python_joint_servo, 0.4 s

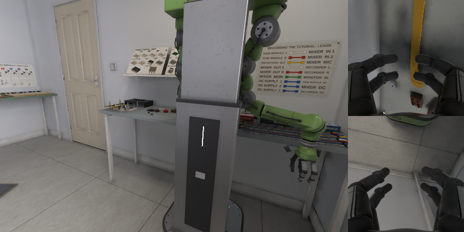R joints 101 -29 25 85 151 97 37, 36 -435 660, 0 0 -100, 98 22 0, 60, tips 18 -38 147, 18 38 147, -18 38 147, -18 -38 147. L joints 17 -2 17 91 156 91 147, 559 334 816, 47 10 -87, -86 -17 -48, 28, tips 19 22 131, 18 -22 131, -18 -22 130, -18 22 131. Torso joints 725. Base. Camera -848 -172 1107, 88 42 -24, 43 -90 2
right.servo_j([1.761, -0.499, 0.440, 1.475, 2.627, 1.700, 0.645])
right.gripper.move(0.060)
right.move_thumb(0.018, -0.038, 0.147)
right.move_index(0.018, 0.038, 0.147)
right.move_middle(-0.018, 0.038, 0.147)
right.move_ring(-0.018, -0.038, 0.147)
left.servo_j([0.301, -0.031, 0.288, 1.582, 2.718, 1.592, 2.568])
left.gripper.move(0.028)
left.move_thumb(0.019, 0.022, 0.131)
left.move_index(0.018, -0.022, 0.131)
left.move_middle(-0.018, -0.022, 0.130)
left.move_ring(-0.018, 0.022, 0.131)
torso.move(0.725)
base.move(0.000, 0.000, 0.000)

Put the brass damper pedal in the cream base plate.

right.servo_j([1.760, -0.499, 0.440, 1.476, 2.627, 1.700, 0.646])
right.move_thumb(0.018, -0.039, 0.147)
left.servo_j([0.254, 0.044, 0.286, 1.479, 2.643, 1.701, 2.569])
left.move_middle(-0.018, -0.022, 0.131)
